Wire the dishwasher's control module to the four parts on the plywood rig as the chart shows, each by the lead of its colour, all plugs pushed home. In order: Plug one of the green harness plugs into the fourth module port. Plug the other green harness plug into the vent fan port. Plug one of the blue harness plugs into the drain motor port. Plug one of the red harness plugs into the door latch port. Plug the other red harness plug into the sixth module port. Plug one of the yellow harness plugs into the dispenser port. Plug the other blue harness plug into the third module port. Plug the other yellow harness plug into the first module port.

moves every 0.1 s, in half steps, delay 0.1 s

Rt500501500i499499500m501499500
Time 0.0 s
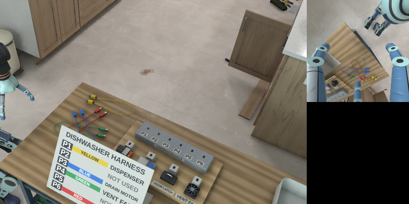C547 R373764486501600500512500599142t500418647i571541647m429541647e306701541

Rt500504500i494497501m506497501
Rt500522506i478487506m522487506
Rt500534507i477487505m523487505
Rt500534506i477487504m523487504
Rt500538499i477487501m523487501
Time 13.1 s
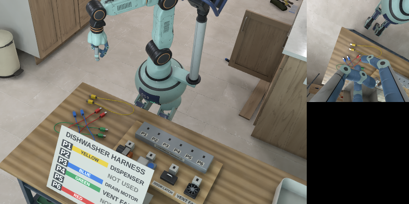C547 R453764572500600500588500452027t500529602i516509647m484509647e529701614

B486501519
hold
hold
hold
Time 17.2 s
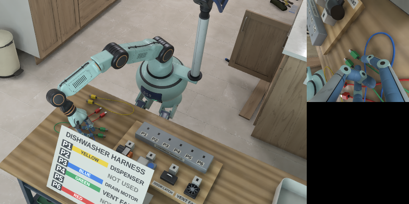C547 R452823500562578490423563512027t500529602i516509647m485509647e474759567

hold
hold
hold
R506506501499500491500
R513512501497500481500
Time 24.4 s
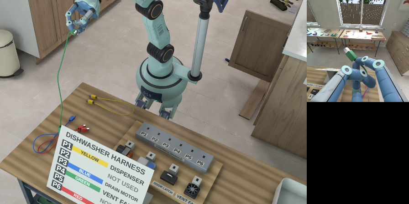C547 R443674495463533413425545549011t500528602i506498641m494498642e511708601

hold
hold
hold
hold
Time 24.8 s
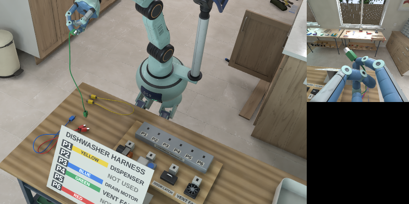C547 R443674495463533413425545549011t500529602i506498641m494498642e511708601

hold
hold
hold
hold
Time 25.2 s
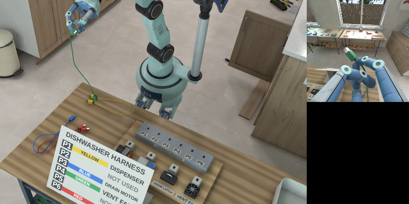C547 R443674495463533413425545549011t500529602i506498641m494498642e511708601

hold
hold
hold
hold
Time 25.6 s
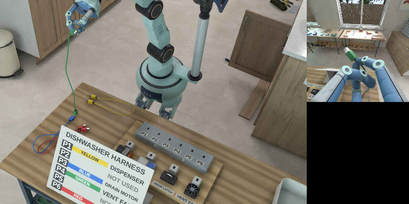C547 R443674495463533413425545549011t500528602i506498641m494498642e511708601

hold
hold
hold
hold
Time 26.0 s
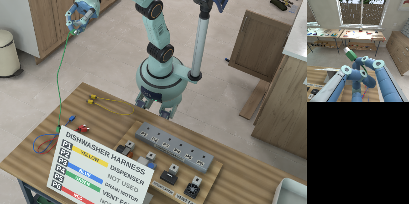C547 R443674495463533413425545549011t500529602i506498641m494498642e511708601

hold
hold
hold
hold
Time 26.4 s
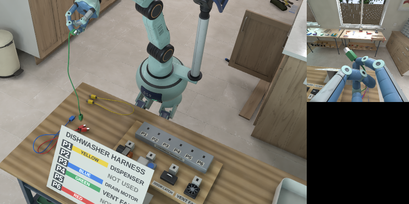C547 R443674495463533413425545549011t500528602i506498641m494498642e511708601

hold
hold
hold
hold
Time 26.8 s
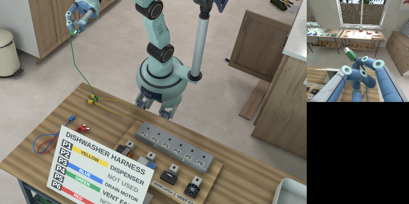C547 R443674495463533413425545549011t500529602i506498641m494498642e511708601

hold
hold
hold
hold
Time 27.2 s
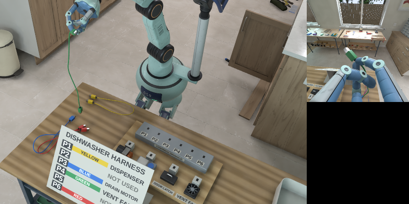C547 R443674495463533413425545549011t500529602i506498641m494498642e511708601

hold
hold
hold
hold
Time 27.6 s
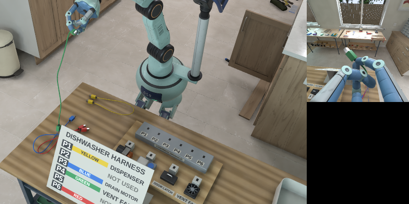C547 R443674495463533413425545549011t500528602i506498641m494498642e511708601

hold
hold
hold
hold
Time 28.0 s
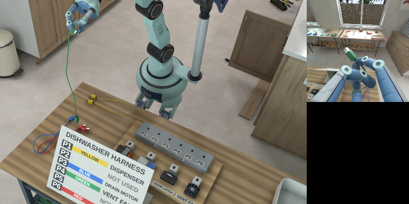C547 R443674495463533413425545549011t500529602i506498641m494498642e511708601

hold
hold
hold
hold
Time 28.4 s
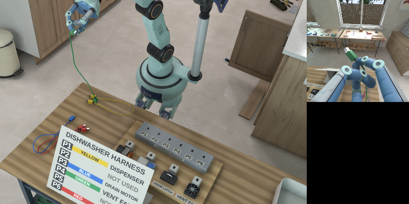C547 R443674495463533413425545549011t500528602i506498641m494498642e511708601

hold
hold
hold
hold
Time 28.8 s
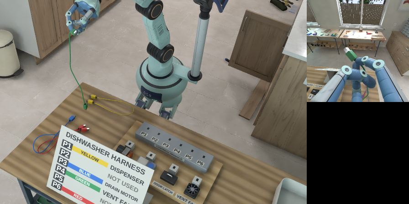C547 R443674495463533413425545549011t500529602i506498641m494498642e511708601

hold
hold
hold
hold
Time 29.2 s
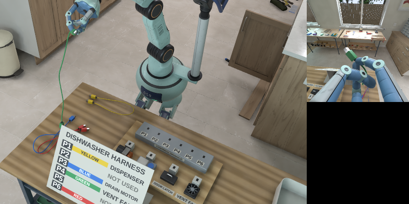C547 R443674495463533413425545549011t500529602i506498641m494498642e511708601

hold
hold
hold
hold
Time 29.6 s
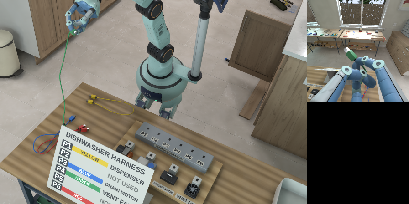C547 R443674495463533413425545549011t500528602i506498641m494498642e511708601

hold
hold
hold
hold
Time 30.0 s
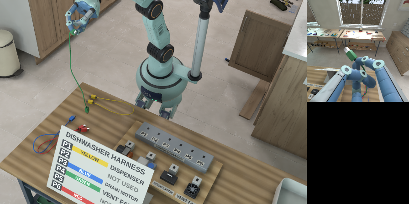C547 R443674495463533413425545549011t500529602i506498641m494498642e511708601

hold
hold
hold
hold
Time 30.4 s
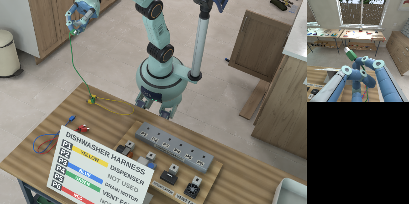C547 R443674495463533413425545549011t500528602i506498641m494498641e511708601

hold
hold
hold
hold
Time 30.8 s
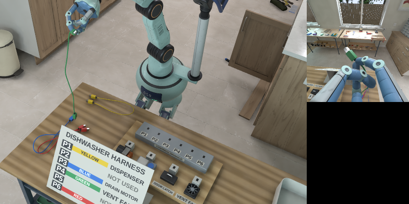C547 R443674495463533413425545549011t500529602i506498641m494498641e511708601

hold
hold
R502512503502502496500
R505524508506502494500
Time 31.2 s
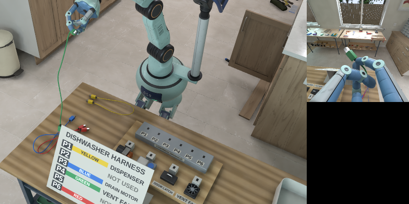C547 R443674495463533413425545549011t500529602i506498641m494498641e511708601

R507540515509502492500
R508554521511502488500
R510560524512504485500
R512554526509504485500
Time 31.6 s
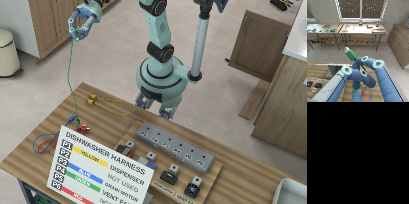C547 R445684499464542416430547553011t500528602i506498642m494498641e515705605

R513538528506506487500
R511522529505506490500
R511514529504506491500
R510516527504506491500
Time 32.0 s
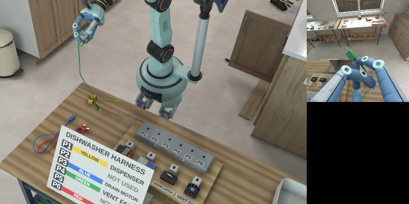C547 R447692505465548420436551558011t500529602i506498642m494498641e521703611

R510530527505506490500
R510546527509506487500
R510564524510504486500
R516578521514502484500
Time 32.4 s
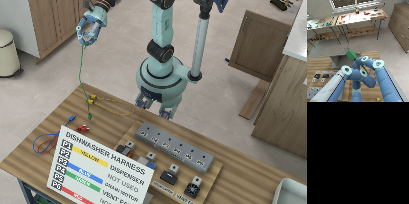C547 R449700511466554423443553563011t500528602i506498642m494498641e525701615

R538582504520496490500
R564580486525486498500
R584576476529478508500
R590574474532474513500m520498486
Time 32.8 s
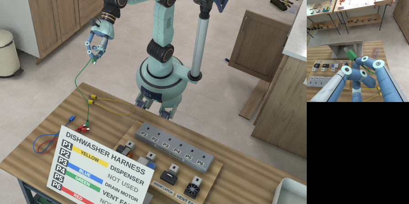C547 R460718510473567431442546567011t500529602i506498641m495498641e528701619

R591568476533472519500
R594568474533470526500i480497486m520497486
R593564472532468532500
R593564472530464536500
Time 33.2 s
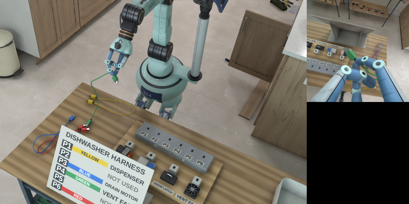C547 R480733505473577443423518561011t500529602i506498641m495498641e527700621

R590562474527462540500
R591560476526460545500
R589558477523462547500
R588560478521460548500
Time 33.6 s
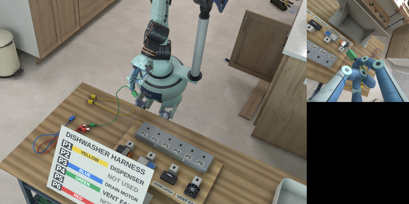C547 R499747500463578450409480536011t500528602i506498641m495498641e525701618

R585560477518458550500
R583560478515458550500
R583562478513458551500
R583562478510456550500
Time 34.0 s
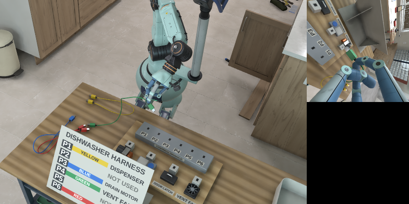C547 R518760495450568446418443505011t500529602i506498641m495497641e525702612

R584562480508456550500
R583564481506456548500
R584568480505456546500
R586570479503456543500t500500499
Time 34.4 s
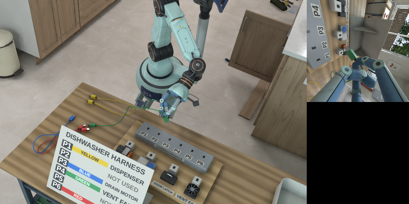C547 R536773490447552433448418478011t500528602i506498641m495497641e530704602

R583574478505460537500
R577576480506464532500
R557562485506474520500
R525530494t500500501
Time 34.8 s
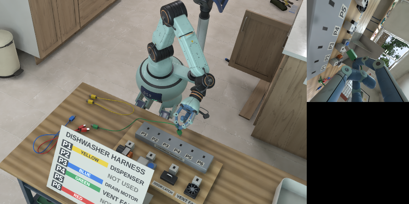C547 R554789485455541421480409464011t500528601i506498641m495497640e539709591

hold
hold
R500500500500500500500
hold
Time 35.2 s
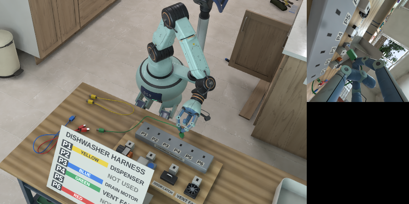C547 R555791484457541420482409463011t500529602i506498641m495497640e541710588

hold
Rt500500499
hold
R500494500
R497460502493500500500
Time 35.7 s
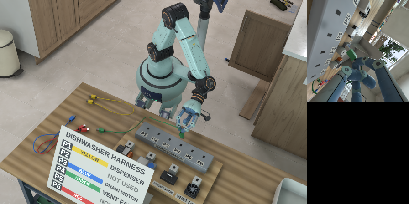C547 R555791484457541420482409463011t500528601i506498641m495497640e541710588

R497434502488496500500
R512468500495482522500t500500501
R528524496505472546500
R526566496512474549500
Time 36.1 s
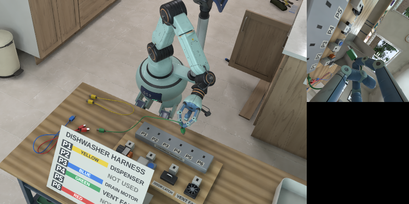C547 R557783485460534415495406465011t500529602i506499641m495497640e539708592

R511580498515484538500
R500572500512492523500
R500556500509496511500t500500499
R501530502
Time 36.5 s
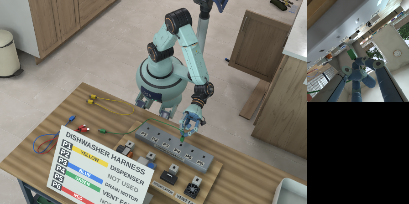C547 R559799484461532414522412457011t500528602i506498642m495497640e545714583

R499510503503500501500
hold
hold
Rt500500501
hold
